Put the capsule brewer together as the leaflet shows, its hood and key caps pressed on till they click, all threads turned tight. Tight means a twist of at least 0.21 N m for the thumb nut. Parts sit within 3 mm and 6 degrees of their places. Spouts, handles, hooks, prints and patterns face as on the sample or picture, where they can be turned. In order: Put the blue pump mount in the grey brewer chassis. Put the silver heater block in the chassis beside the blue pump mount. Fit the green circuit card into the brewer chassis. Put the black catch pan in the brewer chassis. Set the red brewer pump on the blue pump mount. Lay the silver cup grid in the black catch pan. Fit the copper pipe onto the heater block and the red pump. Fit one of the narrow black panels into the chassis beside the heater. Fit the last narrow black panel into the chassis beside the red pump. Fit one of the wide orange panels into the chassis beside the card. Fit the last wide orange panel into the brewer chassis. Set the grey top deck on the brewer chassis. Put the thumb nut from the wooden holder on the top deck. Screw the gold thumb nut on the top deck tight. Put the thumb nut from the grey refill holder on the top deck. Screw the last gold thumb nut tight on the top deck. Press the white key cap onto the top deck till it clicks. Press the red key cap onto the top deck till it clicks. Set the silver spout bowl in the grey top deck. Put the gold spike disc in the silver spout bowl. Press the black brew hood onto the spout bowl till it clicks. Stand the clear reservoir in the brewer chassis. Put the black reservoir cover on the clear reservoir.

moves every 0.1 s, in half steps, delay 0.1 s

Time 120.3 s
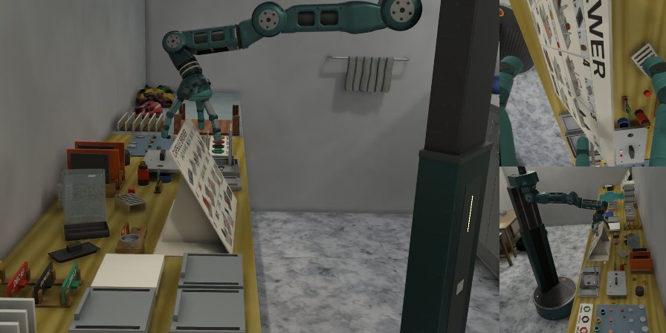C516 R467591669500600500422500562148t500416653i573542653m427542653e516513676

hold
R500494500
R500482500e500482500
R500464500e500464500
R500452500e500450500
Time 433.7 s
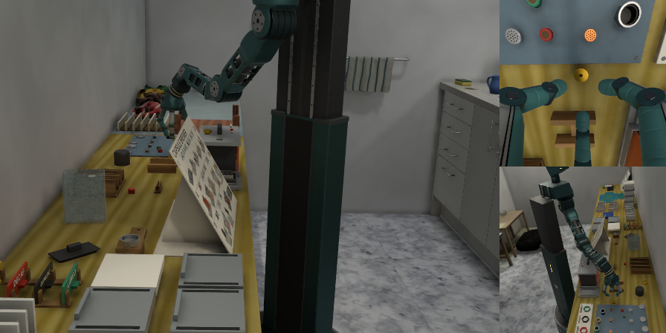C516 R434628819500600500588500452044t500470652i526515652m474515652e485574755

R500542500e500544500
R500536500e500544500
R500526500e500538500
R502514499e500522500
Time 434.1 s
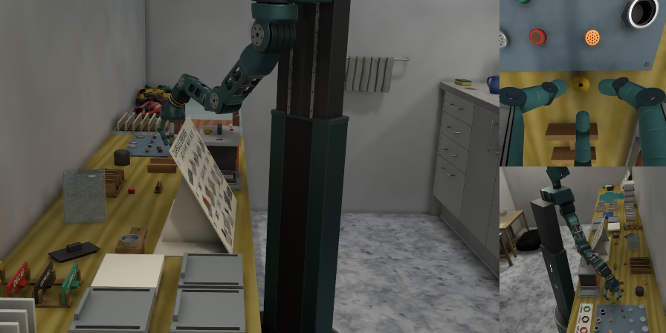C516 R434637819500600500588500452044t500470652i526515652m474515652e485583755

hold
hold
hold
hold
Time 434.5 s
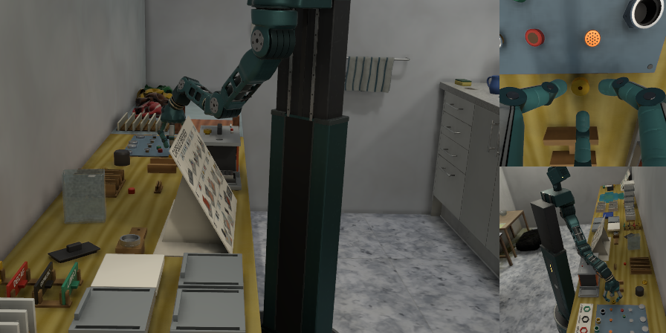C516 R434639819500600500588500452044t500470652i526515652m474515652e485586756

R497516497
R494532494502498499500
R494540494
R497538497
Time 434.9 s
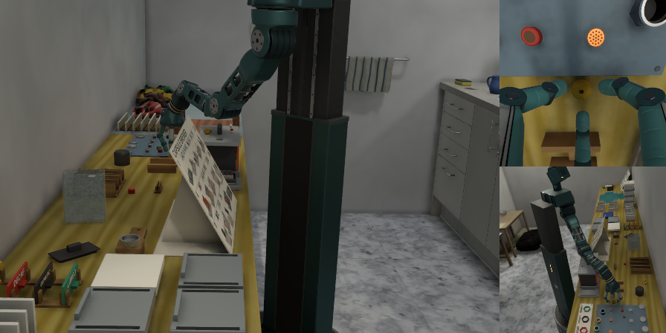C516 R433643818500600500588500452044t500470652i526515652m474515652e485587755

R500524500
hold
Rt500504500i497498500m504498500
hold
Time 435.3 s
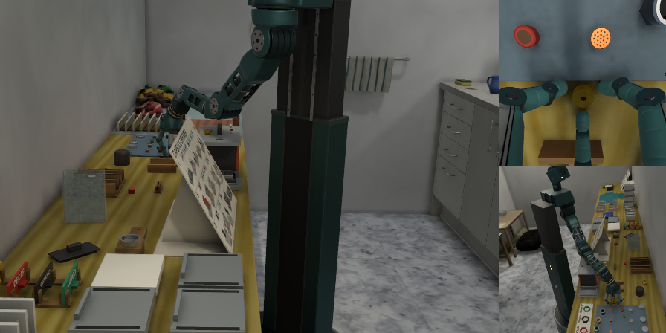C516 R433647818500600501588501453043t500470652i526515652m474515652e485587755

Ri497498500
Rt500503500i497498500m504498500
Rt500503501i497498501
Ri497498500m504498500
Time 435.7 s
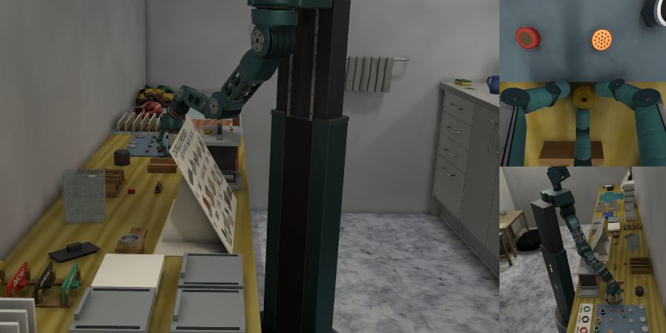C516 R433647819500600501588501453034t500474652i522513652m478512652e485587755

Rt500504500i496498500m504498500
R503508497497500499500t500505500i495497500m504498500
Rt500505500m504498500
R500500500t500502500i499500500m504498500
